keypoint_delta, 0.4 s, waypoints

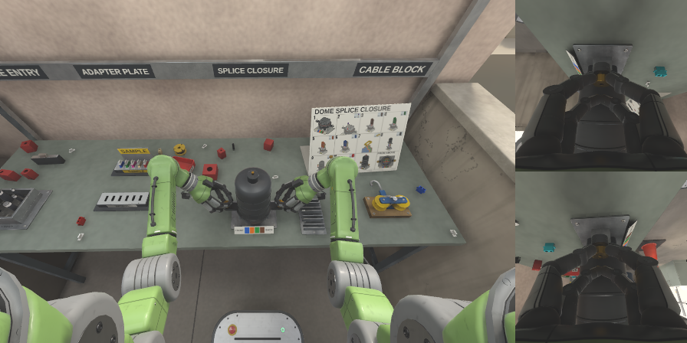R 86 695 399, -64 76 1, -2 -1 -100, 11, tips 19 -13 144, 18 14 145, -18 5 145, -18 -5 145. L -115 695 397, 65 76 -2, 2 1 100, 12, tips 20 13 144, 18 -15 145, -18 -5 145, -18 4 145. Base. Head 0 52. Camera 1600, 0 79 61, 100 0 0

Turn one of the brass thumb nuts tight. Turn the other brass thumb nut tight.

R483499493499496510495496532t499519491i500467481m500469479r500531479 L516499508505496469501496493t499480490i500532482m500533478r500468478 B500500500
